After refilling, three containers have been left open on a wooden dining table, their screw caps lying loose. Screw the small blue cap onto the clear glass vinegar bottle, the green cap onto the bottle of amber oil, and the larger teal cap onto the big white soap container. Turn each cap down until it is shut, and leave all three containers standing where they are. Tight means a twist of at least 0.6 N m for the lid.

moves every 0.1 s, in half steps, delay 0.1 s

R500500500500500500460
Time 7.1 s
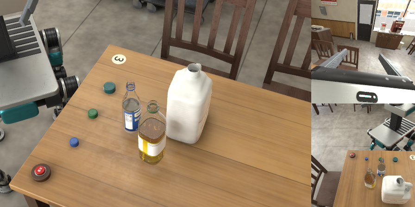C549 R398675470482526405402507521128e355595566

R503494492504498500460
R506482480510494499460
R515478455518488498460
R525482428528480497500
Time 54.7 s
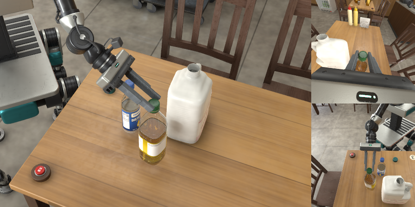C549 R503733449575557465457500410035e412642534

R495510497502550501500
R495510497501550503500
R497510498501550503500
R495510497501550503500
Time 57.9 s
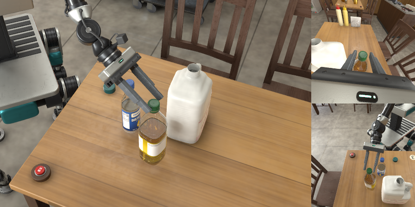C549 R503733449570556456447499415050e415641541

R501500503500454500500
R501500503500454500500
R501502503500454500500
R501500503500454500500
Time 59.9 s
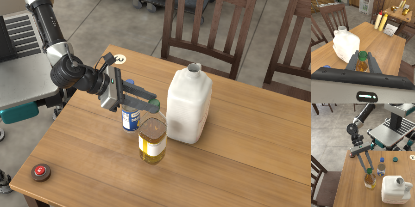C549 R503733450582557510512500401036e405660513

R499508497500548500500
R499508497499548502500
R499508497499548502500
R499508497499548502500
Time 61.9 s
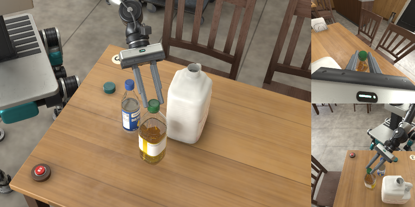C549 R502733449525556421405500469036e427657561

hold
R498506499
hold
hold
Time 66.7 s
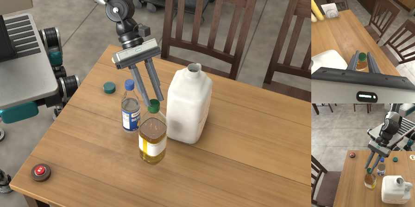C549 R503730448536573441415500448032e413642536

R488576504508516510500
R485594505511528512500
R481612504515540514500
R481616504515550514500
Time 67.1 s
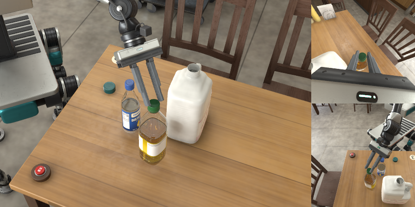C549 R503730448531572439411500455032e415644537

R508510495502496501500
hold
R505510496500480500500
hold
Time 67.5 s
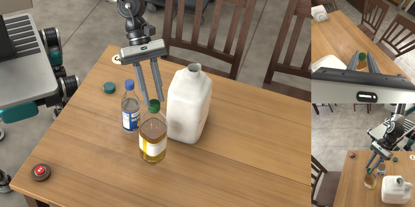C549 R503730448526572436408500462032e417647539

hold
hold
hold
hold
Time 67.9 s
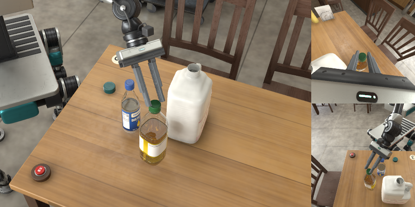C549 R504730447531572438410500456032e416645538

hold
R498510503
R495506504
R495496504
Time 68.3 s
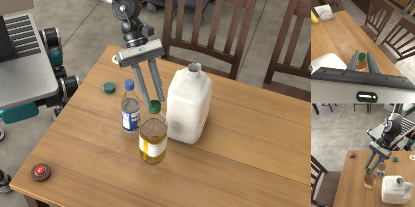C549 R503730448531572438410500456032e415645538

R498486503
R499484502
hold
hold
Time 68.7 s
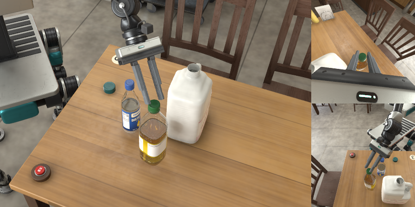C549 R503728448531573438410500455032e415643538

hold
R489496517500494500500
R474492536500488500540
R455496566500478500540
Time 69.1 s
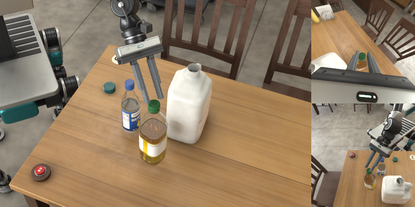C549 R501727450532573439412500453037e413639540

R441506588500472500540
R431524603500466500500
R429534606502466501500
R432546606502466501500
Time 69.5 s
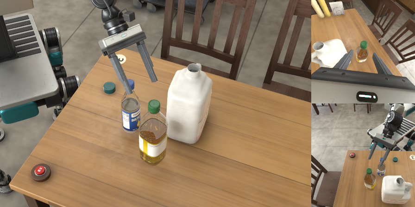C549 R491729466543572446422500437077e407625551

R435554604502466501500
R438562603499466497500e514498581
R440566600498466496500e526514578
R444570595494466494500e535530570
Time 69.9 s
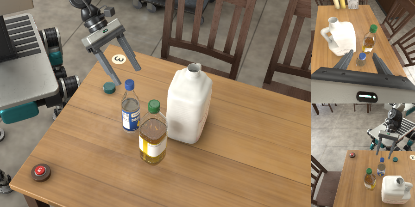C549 R481738483553572455435501424077e407622561

R448572592494466491500
R450576589493466488500
R451580587493466488500
R454584587493466488500
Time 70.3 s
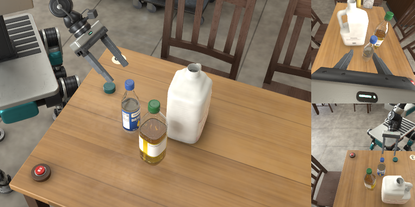C549 R472751499565567465452501412077e414629572

R457588584494466487500
R461594582495466485500
R463598579495466485500
R465602573497472486500
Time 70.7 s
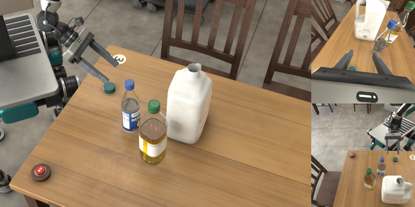C549 R464766513576561477470500404077e424646575

R468602565497480486500
R476594551499488487500
R483578537499494490500
R490554520500498493500
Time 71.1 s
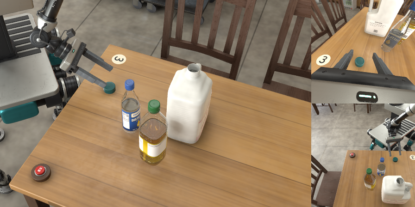C549 R459785525583554485482500402077e432674573

R495534511
hold
R502506501
R500502500
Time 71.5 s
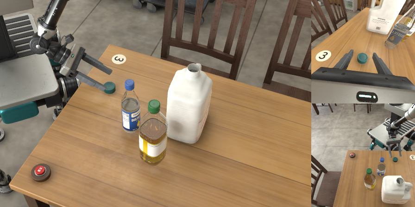C549 R458789526584552485482500402077e432679573

hold
hold
R504510498
R509520497
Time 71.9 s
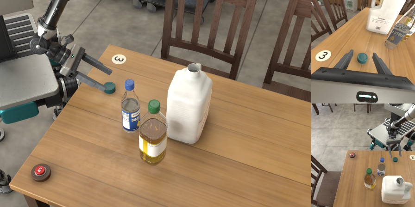C549 R458789526584552485482501402077e432679573

R512534496
R514540497
R511538498
R506528499
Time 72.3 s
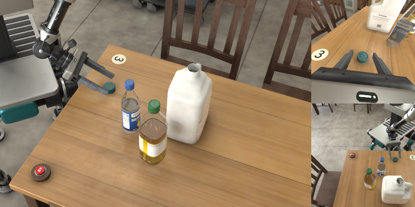C549 R461796525584552485482501402077e432684572

R503516499
hold
hold
R500500500500502500460
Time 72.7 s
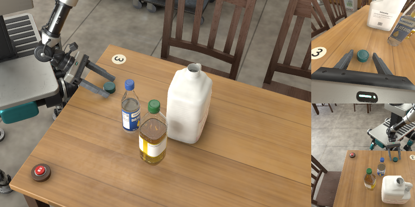C549 R461798525584552485482501402077e432686571

R500500500500502500460
R500500500500500500460e500506514
R500500500500500500460
R500500500499500502490
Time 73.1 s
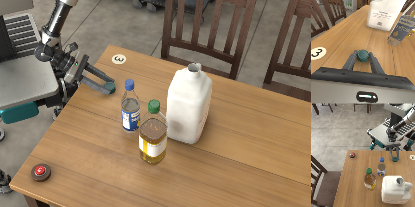C549 R461798525584552485482501402047e432686572

R500500500500500500490
R500500500500500500490
hold
hold
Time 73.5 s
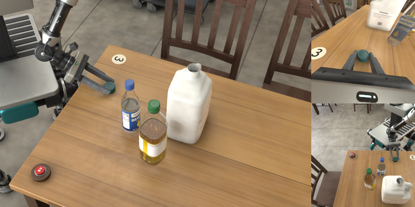C549 R461798525584552485482500402047e432687573

hold
hold
R507480493500504500500
R517456485500510500500
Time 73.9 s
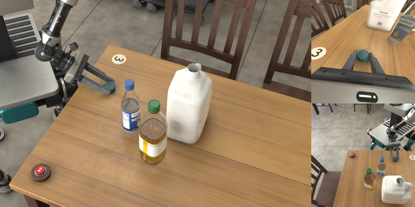C549 R461798525584552484482500402047e432687573

R535424472500516500500
R547404461500520500500
R559390453500522500500
R563388450500524500500
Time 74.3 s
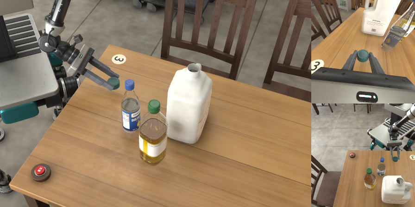C549 R468782519582552475471501404047e431669576

R566388450499522502500
R566390450499520502500e462386507
R569390449500516500500e461396498
R570394450500512500500e459408490
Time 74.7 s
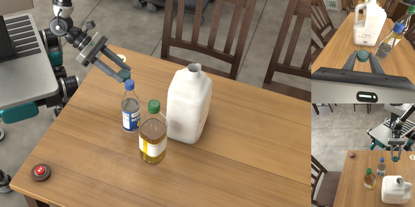C549 R480763510578553466460500409047e425648577

R575394451500502500500
R577396454500490500500
R580396457500478500500
R582400458500470500500
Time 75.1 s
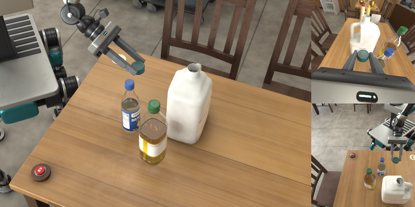C549 R492747503578553467461500408047e420638574

R585402460498464499500
R586404458498460499500
R590408460501456498500
R590414460501454498500
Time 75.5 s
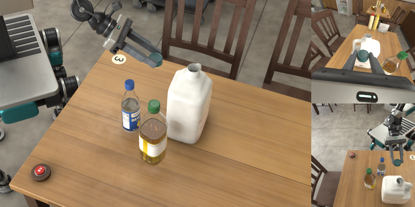C549 R507730496584552483481500402047e413630561

R590424463500452500500
R591438466500452500500
R586464470500456500500
R580488476500460500500
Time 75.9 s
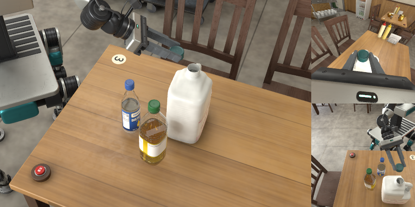C549 R523717489585552508509500400047e413635545

R567512484501464498500
R551532495501468498500
R531544501501474498500
R514538504501482498500
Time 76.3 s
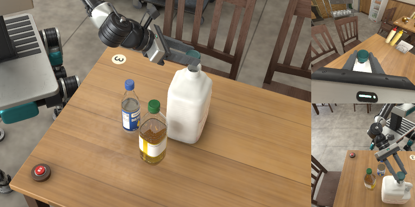C549 R534720486580553527532500405047e417661528

R504524505501490498500
hold
R501506503
hold
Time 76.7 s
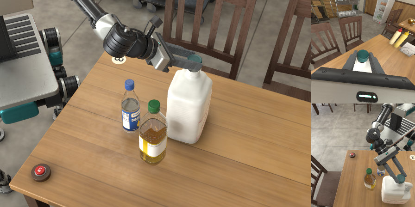C549 R535723487580552530536500407047e417667525

hold
hold
R497510501504498491500
R494520501506498483500
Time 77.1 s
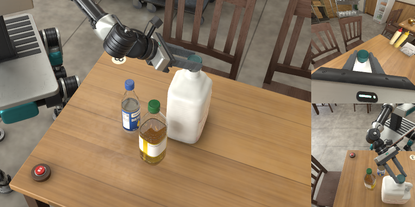C549 R535723487580551531536500407047e417667525

R494526501507498481500
R497522501
R501514503
R502508501
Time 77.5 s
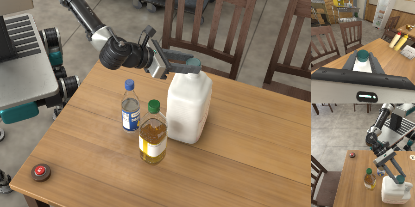C549 R534727487584544533537500407047e416669524

R504504500
R506504502
R506506502498500506500
R502508501495500511500
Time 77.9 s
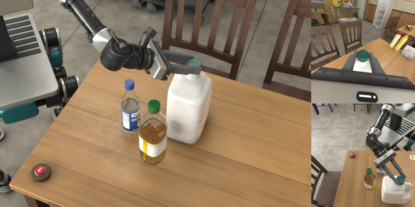C549 R535728487584544533537500407047e416670523

R500510500496500514500
R500510500496500514500
R498508499
hold
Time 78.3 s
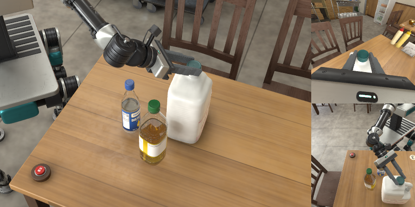C549 R535730487580551532537500407047e417672524

hold
R500500500
hold
hold
